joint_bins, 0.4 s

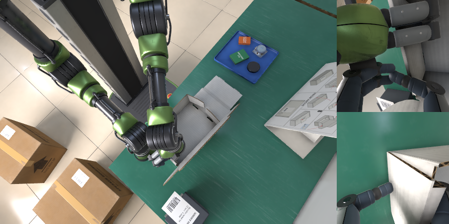R joints 3 -6 92 -16 -79 -84, 457 -209 14, 17 41 -90, 2 91 42, 4, tips 0 -7 127, 12 14 129, -12 13 130. L joints -45 36 45 -13 -78 -68, 507 -250 86, -10 -50 -86, 43 76 -49, 0, tips 0 3 127, 12 -5 131, -12 -5 131. Torso joints 687. Base. Camera 627 -229 846, -29 18 -94, 76 64 -11

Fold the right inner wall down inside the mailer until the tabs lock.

128 128 128 128 128 128 0 128 128 128 128 128 128 128 128 128 130 126 129 128 130 127 0 128 128 128 128 128 128 128 128 128 128 128 128 128
